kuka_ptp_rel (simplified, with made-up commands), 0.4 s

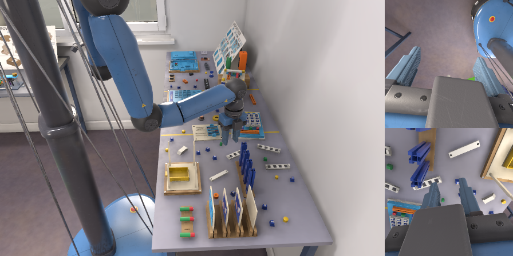R joints 0 4 97 0 -102 91, 458 -217 159, -1 0 -100, -100 3 1, 36. L joints 90 -8 121 0 -113 -90, 80 509 219, 0 0 -100, 0 -100 0, 94. Torso joints 840. Base. Camera -22 -918 846, 33 73 -60, 91 -41 0

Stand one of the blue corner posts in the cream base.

R: PTP_REL {A1 1.12, A2 9.18, A3 -14.46, A4 -0.19, A5 5.29, A6 16.96}
L: PTP_REL {A1 0.25, A2 -0.01, A3 0.04, A4 0.07, A5 -0.02, A6 -0.22}
